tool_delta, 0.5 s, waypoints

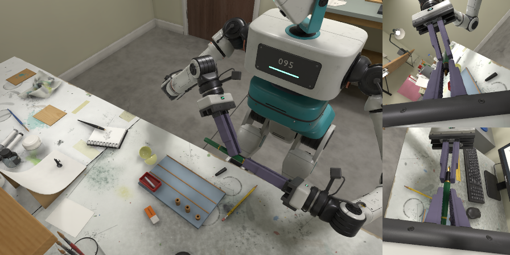R 99 598 476, 32 61 -73, -55 -50 -66, 14. L 136 608 437, -77 1 63, 47 67 57, 12. Base. Camera 790, -3 72 69, 100 4 0

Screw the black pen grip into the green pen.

R500499500501500500486 L500500500500500581488 B500500500
